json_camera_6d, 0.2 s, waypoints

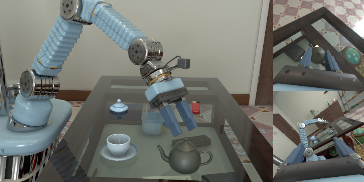R -698 -131 738, 100 6 8, 2 68 -73, 94. L 116 90 712, 41 87 -28, -80 19 -57, 42. Camera 419, 1 -95 -31
{"right": {"position": [-0.698, -0.131, 0.738], "rotation": [0.094, -0.727, -0.680, 0.017, 0.684, -0.729], "gripper": 0.094}, "left": {"position": [0.116, 0.090, 0.712], "rotation": [0.442, -0.456, -0.773, -0.797, 0.195, -0.571], "gripper": 0.042}}

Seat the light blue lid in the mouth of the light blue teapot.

{"right": {"position": [-0.698, -0.131, 0.739], "rotation": [0.093, -0.728, -0.679, 0.017, 0.683, -0.730], "gripper": 0.094}, "left": {"position": [0.099, 0.066, 0.745], "rotation": [0.443, -0.454, -0.773, -0.802, 0.185, -0.568], "gripper": 0.042}}
